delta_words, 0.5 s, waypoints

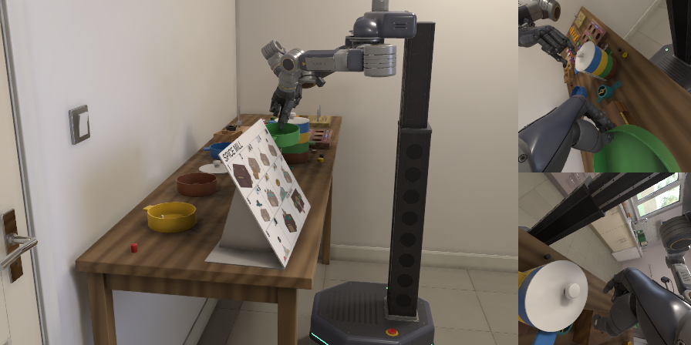R 107 362 2143, -23 89 -38, 85 0 -52, 27, tips 15 17 124, 15 76 126, 6 43 74, -10 40 66, -21 39 59. L 72 393 1882, -28 94 -20, -6 -23 -97, 0, tips 16 -36 125, 25 -50 126, 7 -50 124, -10 -43 56, -22 -42 51. Base. Camera 596, 0 28 96, 100 0 0

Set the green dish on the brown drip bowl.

R right 0 open 1t500500500i500500500m500500500r500500499l500500500 L left 177 down 5 near 53 tipnear 1 ccw 7t500488495i497507498m500503499r500500500l501501500 B500500500
